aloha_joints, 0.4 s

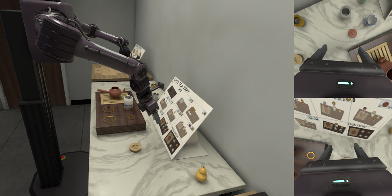R joints 88 79 -113 108 -41 -13 -81, 494 -358 154, 41 10 -91, 24 -97 0, 71. L joints 61 61 -78 104 -55 -19 -86, 521 221 149, 35 -20 -91, -48 -88 1, 102. Torso joints 816. Base. Camera 238 -1038 596, 27 86 -43, 96 -27 7
[1.068, 1.059, -1.366, 1.815, -0.957, -0.339, -1.506, 0.93, 1.541, 1.379, -1.969, 1.880, -0.724, -0.219, -1.412, 0.65, 0.816, 0.000, 0.000, 0.000]

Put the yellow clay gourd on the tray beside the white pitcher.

[1.112, 0.984, -1.343, 1.515, -0.946, -0.233, -1.634, 0.93, 1.542, 1.380, -1.969, 1.881, -0.724, -0.219, -1.412, 0.65, 0.816, 0.000, 0.000, 0.000]
